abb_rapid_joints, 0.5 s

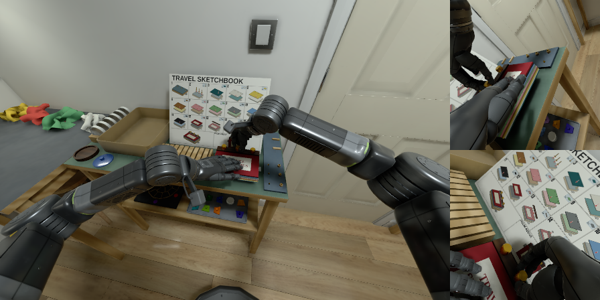R joints 92 24 -74 92 60 -72 41, 596 -14 878, 1 4 -100, 90 44 2, 11, tips 15 35 124, 24 62 125, 6 60 125, -10 40 61, -21 39 56. L joints 66 41 -57 126 54 -72 26, 453 55 832, 9 -8 -99, -67 73 -12, 30, tips 56 -104 75, 27 -143 96, 4 -153 102, -18 -145 98, -40 -123 85. Torso joints 173. Base. Head 4 33. Camera 171 6 1258, 73 6 -68, 7 -100 -1
T_ROB_R: MoveAbsJ [92.4,24.5,-74.2,91.6,60.0,-71.7,41.1], vmax, fine, tool0;
T_ROB_R: g_MoveTo 11.1;
T_ROB_R: Set_thumb [14.5,34.7,124.1];
T_ROB_R: Set_index [23.6,61.9,124.8];
T_ROB_R: Set_middle [6.1,59.7,124.7];
T_ROB_R: Set_ring [-9.7,39.9,61.1];
T_ROB_R: Set_little [-20.7,39.3,55.6];
T_ROB_L: MoveAbsJ [66.3,40.8,-56.8,125.7,54.3,-72.3,26.1], vmax, fine, tool0;
T_ROB_L: g_MoveTo 29.8;
T_ROB_L: Set_thumb [55.9,-103.5,74.9];
T_ROB_L: Set_index [27.1,-143.3,96.5];
T_ROB_L: Set_middle [4.0,-153.4,101.7];
T_ROB_L: Set_ring [-18.0,-145.0,97.6];
T_ROB_L: Set_little [-39.7,-122.7,85.0];
Set_torso [172.9];
Set_base [0.0,0.0,0.0];
Set_head [3.9,32.7];

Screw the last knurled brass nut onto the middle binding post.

T_ROB_R: MoveAbsJ [98.6,7.2,-81.2,78.6,51.3,-106.3,102.9], vmax, fine, tool0;
T_ROB_R: g_MoveTo 0.0;
T_ROB_R: Set_thumb [15.4,36.2,123.7];
T_ROB_R: Set_index [23.6,61.5,124.8];
T_ROB_R: Set_middle [6.3,59.6,124.7];
T_ROB_R: Set_ring [-9.7,39.8,60.2];
T_ROB_R: Set_little [-20.8,39.3,53.9];
T_ROB_L: MoveAbsJ [67.4,39.7,-57.8,124.0,56.2,-75.0,25.8], vmax, fine, tool0;
T_ROB_L: g_MoveTo 14.7;
T_ROB_L: Set_thumb [56.0,-103.9,75.2];
T_ROB_L: Set_index [27.2,-143.2,96.5];
T_ROB_L: Set_middle [5.1,-132.0,119.9];
T_ROB_L: Set_ring [-17.9,-144.4,98.2];
T_ROB_L: Set_little [-40.0,-122.0,85.6];
Set_torso [171.7];
Set_base [0.0,-0.1,0.0];
